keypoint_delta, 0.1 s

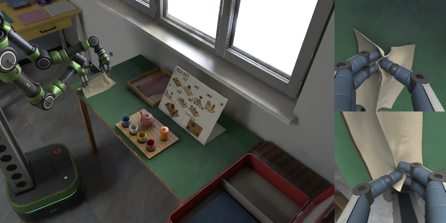R -562 1269 1614, 4 100 1, 52 -1 -85, 0, tips 0 11 139, 12 20 145, -12 22 145. L -420 1268 1729, 6 100 0, 78 -5 -62, 0, tips 0 -9 139, 12 -21 145, -12 -20 145. Base. Camera 1338, 0 69 73, 100 0 0

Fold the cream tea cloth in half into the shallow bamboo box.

R495467499516500505517499506t500511493i500485495m500484495 L501466495518496500517499498t500488492i500513496m500514495 B500500500
